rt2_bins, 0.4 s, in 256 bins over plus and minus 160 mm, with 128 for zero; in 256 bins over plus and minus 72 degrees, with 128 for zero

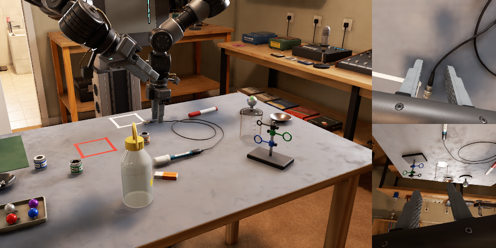R 723 -204 269, 8 73 -68, -96 -14 -26, 40. L 412 -34 17, 0 -7 -100, 100 1 0, 36. Base. Camera 1539 -573 504, -80 47 -38, 51 86 0

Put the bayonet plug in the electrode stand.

0 128 128 128 128 128 128 163 128 128 126 128 128 128 172 128 128 128
